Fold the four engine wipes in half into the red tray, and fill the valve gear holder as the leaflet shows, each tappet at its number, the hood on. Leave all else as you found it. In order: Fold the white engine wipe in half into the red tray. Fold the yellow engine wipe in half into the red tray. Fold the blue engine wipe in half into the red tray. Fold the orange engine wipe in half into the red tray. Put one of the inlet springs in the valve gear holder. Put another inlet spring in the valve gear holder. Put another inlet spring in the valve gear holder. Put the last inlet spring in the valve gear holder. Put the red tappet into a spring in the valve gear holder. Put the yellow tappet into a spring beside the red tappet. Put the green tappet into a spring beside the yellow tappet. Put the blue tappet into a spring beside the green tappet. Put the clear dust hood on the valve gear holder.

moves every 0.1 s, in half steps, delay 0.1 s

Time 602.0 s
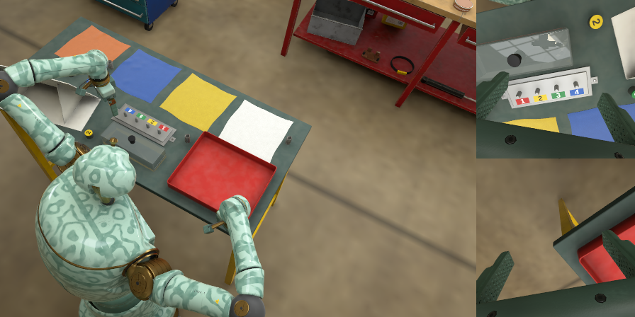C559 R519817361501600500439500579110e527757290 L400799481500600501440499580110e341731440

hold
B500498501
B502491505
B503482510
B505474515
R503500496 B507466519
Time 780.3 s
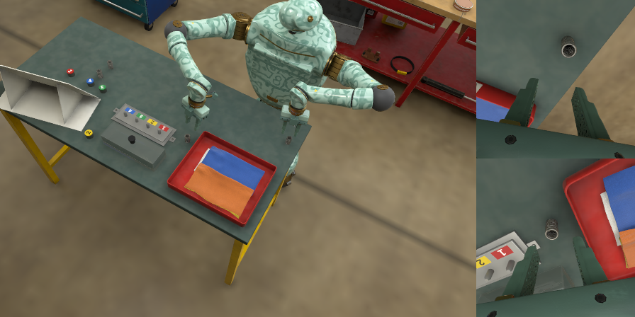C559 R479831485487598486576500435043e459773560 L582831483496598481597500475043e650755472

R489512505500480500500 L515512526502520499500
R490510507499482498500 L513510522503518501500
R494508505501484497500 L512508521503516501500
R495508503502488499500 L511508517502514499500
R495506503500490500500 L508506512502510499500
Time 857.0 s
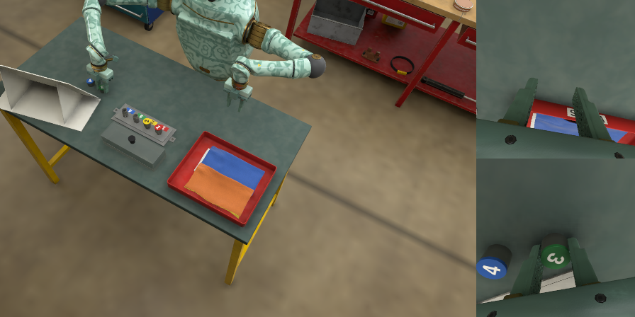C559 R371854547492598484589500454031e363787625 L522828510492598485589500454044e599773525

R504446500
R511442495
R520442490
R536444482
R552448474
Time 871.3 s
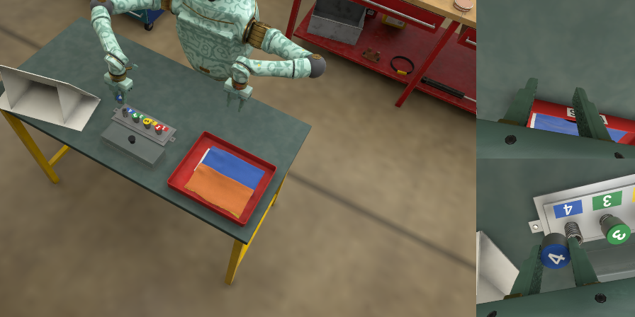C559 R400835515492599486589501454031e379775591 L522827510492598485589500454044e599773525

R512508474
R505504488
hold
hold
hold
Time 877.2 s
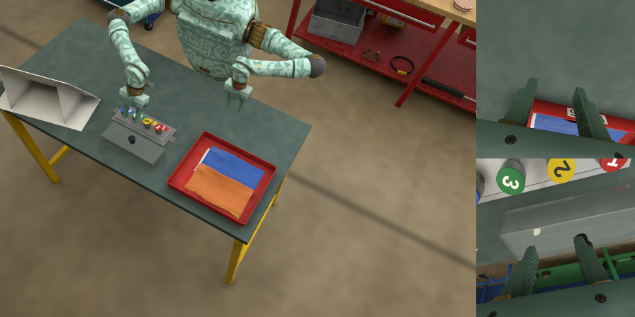C559 R417826484480590461589500454045e400774572 L522828510492598485589500454044e599773525

R519496457489498505500
R513498471493500504500
R506498486
R500498496496500502500
R500498500498500501500
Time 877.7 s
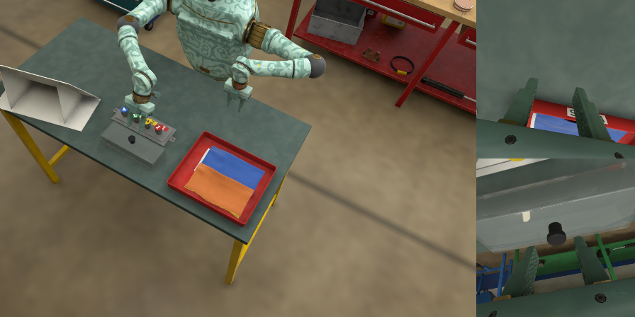C559 R422825474477586455589500454045e410776566 L522828510492598485589500454044e599773525

hold
hold
R498506496
R493514490
R493520486500502500500
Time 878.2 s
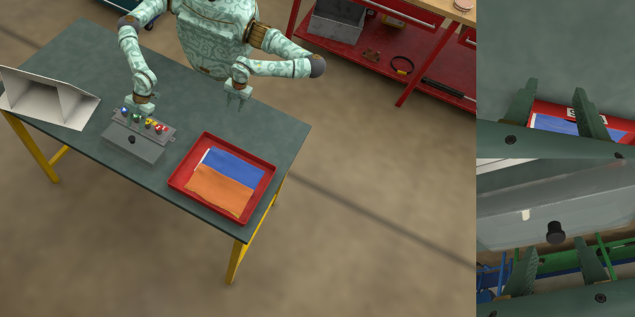C559 R421826473476586454589500454045e410777566 L522827510492598485589500454044e599773525

R492522484
R491522482498502501500
R492524484498502501500
R491524487500502500500
R491526487
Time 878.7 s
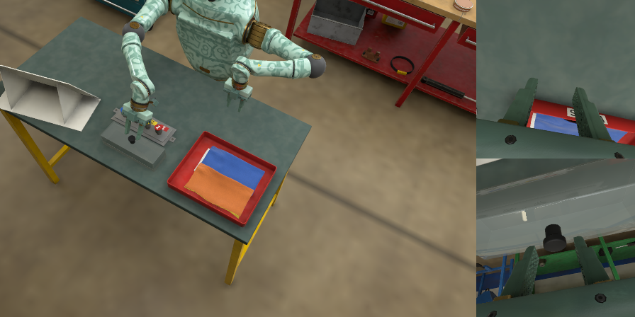C559 R419832468476586455588500452045e415782563 L522827510492598485589500454044e599773525

R492522488
R496518493
R498508496
hold
hold
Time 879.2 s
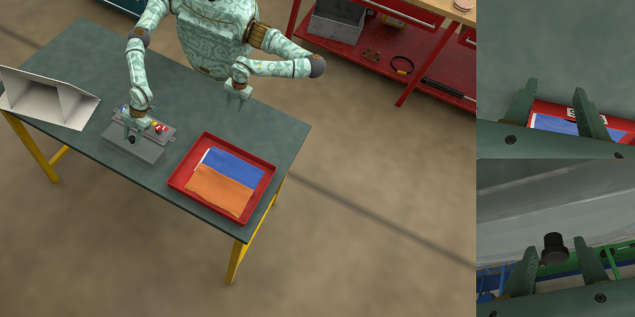C559 R417838465475586455588500452045e420787562 L522827510492598485589500454044e599773525

hold
R498498501500500500493
hold
R501500502500500500493
hold
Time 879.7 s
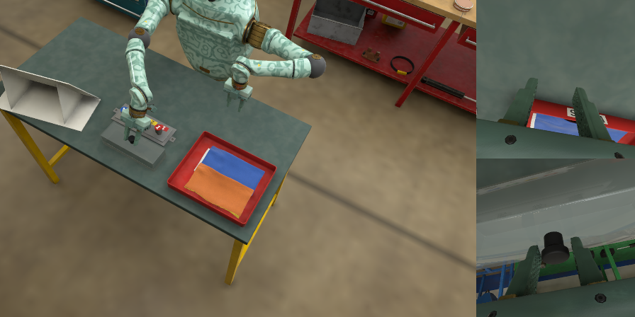C559 R417838465475586455588500452031e420787562 L522828510492598485589500454044e599773525

R501498502500500500493
hold
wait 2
R500498500500500500493
R500498500500500500504
R501498502
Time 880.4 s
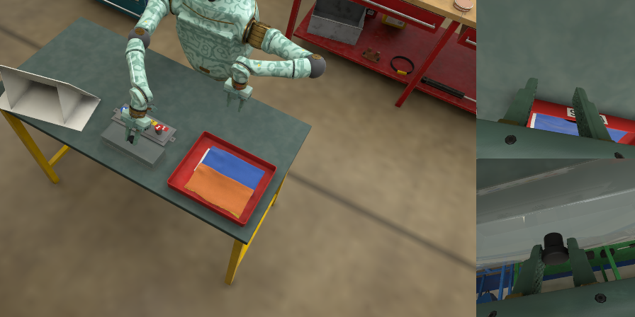C559 R417838465476586455588500452029e420787562 L522827510492598485589500454044e599773525

hold
hold
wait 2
R500490500
R500482500
R501470502
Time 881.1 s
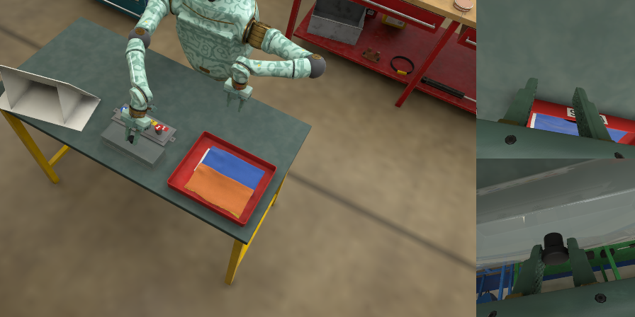C559 R417837465476586455588500452029e420787562 L522828510492598485589500454044e599773525

R501464502
R499456503
R501452502
R501450506
R504450512
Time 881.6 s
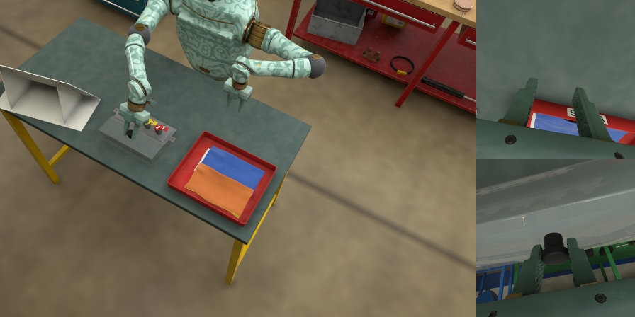C559 R418826465476586455588500452029e420783562 L522828510492598485589500454044e599773525

R503458519e475468512
R505468524e468468516
R504482531
R504494536
R502498541
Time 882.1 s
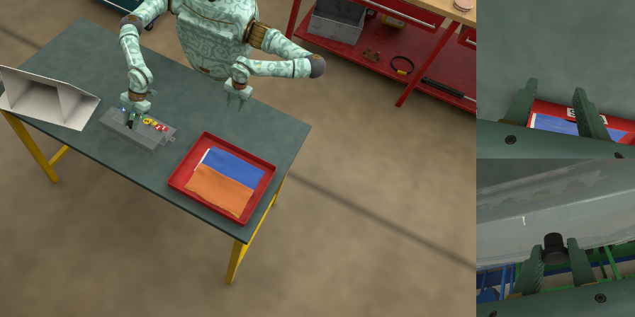C559 R419818472475586455588500452029e413775565 L522828510492598485589500454044e599773525

R502498546
R502496550500498500500
R504498554
R504498554
R506498553
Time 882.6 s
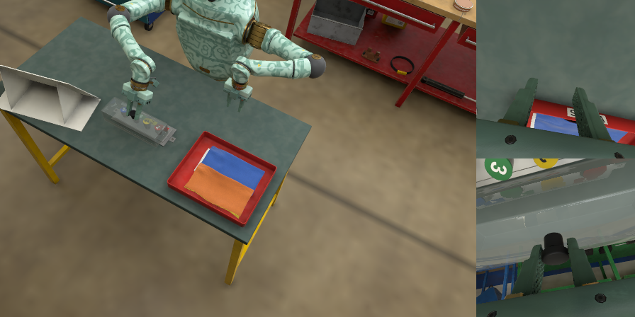C559 R419818485475585454588500453029e400770573 L522828510492598485589500454044e599773525

R509498549
R510498547
R511502541502498499500
R511506532
R511508522
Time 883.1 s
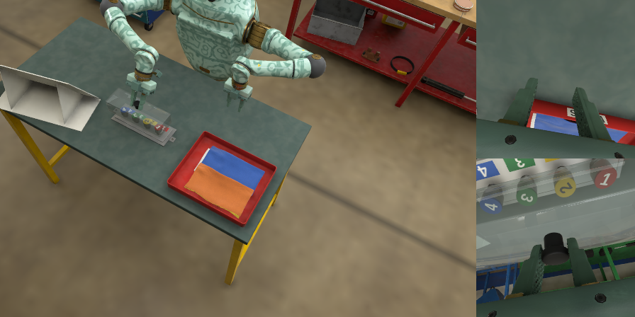C559 R422819497476586455589500454029e392767580 L522827510492598485589500454044e599773525

R510506515
R504502509
hold
hold
hold
R501504502e502498499
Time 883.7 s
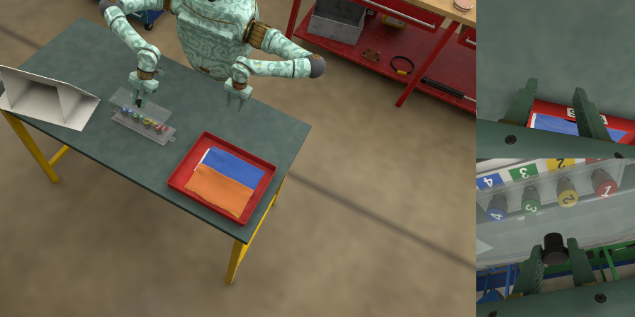C559 R423820499476586455589500454029e391766581 L522828510492598485589500454044e599773525

R501510502e502498499
R501514502
R501518502
R501520502
R501520502
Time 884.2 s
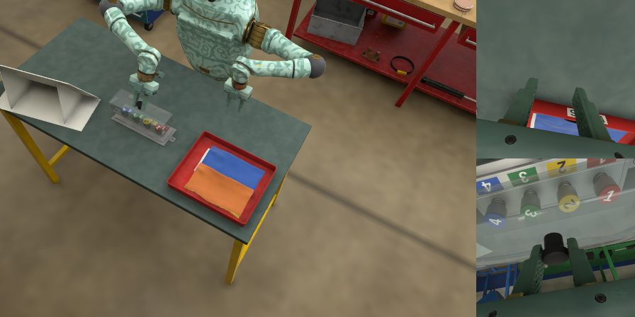C559 R423824499476586455589500454029e391767580 L522828510492598485589500454044e599773525

R501518502
R501520502
R501520502
R501518502
R501516502
